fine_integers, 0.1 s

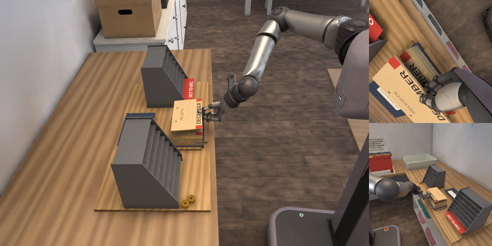R 536 -122 860, 98 13 -12, -12 -3 -99, 0, tips 13 33 104, 20 45 105, 6 44 105, -8 32 49. Base. Camera 419 772 1561, 15 -76 -64, -99 -15 -6
53629,-12191,86000,-13700,11896,-10681,0,1267,3319,10421,1992,4455,10479,615,4442,10458,-816,3179,4903,0,0,0

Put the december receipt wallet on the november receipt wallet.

53604,-12206,85785,-13951,12107,-10534,0,1520,5553,9409,1774,3617,10099,474,3609,10071,-820,3233,4866,-1,1,1
